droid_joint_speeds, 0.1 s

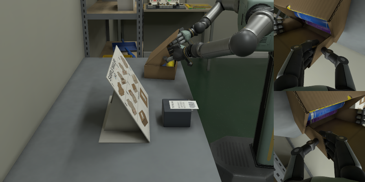R joints 83 74 -114 138 8 -28 12, 521 -128 139, 74 57 -36, -41 80 44, 1, tips 0 -10 143, 23 7 145, 0 9 146, -23 10 147. L joints 81 73 -112 137 8 -27 11, 523 118 138, 73 -58 -36, 42 79 -44, 6, tips 0 14 144, 23 -10 146, 0 -10 146, -23 -12 147. Torso joints 653. Base. Camera 391 1701 624, 17 -90 -40, -98 -18 -1

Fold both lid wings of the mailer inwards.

[0.00, 0.00, 0.00, 0.00, 0.00, 0.00, 0.00, 1.00, 0.000, 0.000, 0.000, 0.000, 0.000, 0.000, 0.000, 0.000, 0.000, 0.000, 0.000, 0.000, 0.04, 0.06, 0.01, 0.04, -0.07, 0.06, -0.07, 0.94, 0.000, 0.017, -0.004, 0.000, -0.015, 0.000, 0.000, -0.019, 0.000, 0.000, 0.000, 0.000, 0.000, 0.000, 0.000, 0.00]
